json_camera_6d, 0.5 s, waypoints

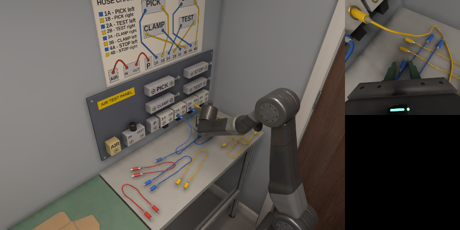R 181 68 1252, 9 32 94, 99 9 -13, 33. Base. Camera 804, 0 -82 -57
{"arm": {"position": [0.181, 0.068, 1.252], "rotation": [0.122, -0.945, 0.304, 0.988, 0.087, -0.128], "gripper": 0.033}, "base": [0.000, 0.000, 0.000]}

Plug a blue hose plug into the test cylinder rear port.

{"arm": {"position": [0.178, 0.078, 1.262], "rotation": [0.120, -0.950, 0.290, 0.988, 0.086, -0.127], "gripper": 0.019}, "base": [0.000, 0.000, 0.000]}
